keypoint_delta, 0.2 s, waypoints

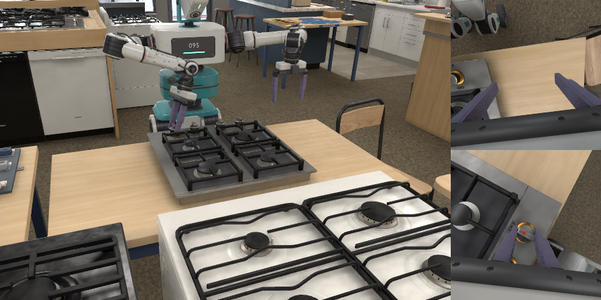R -207 649 1506, -26 94 -23, -65 0 76, 37. L 294 568 1681, 0 100 1, 93 0 36, 128. Base. Camera 1529, 1 45 89, 100 -2 0

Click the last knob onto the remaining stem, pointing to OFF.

R500510500493500508506500494
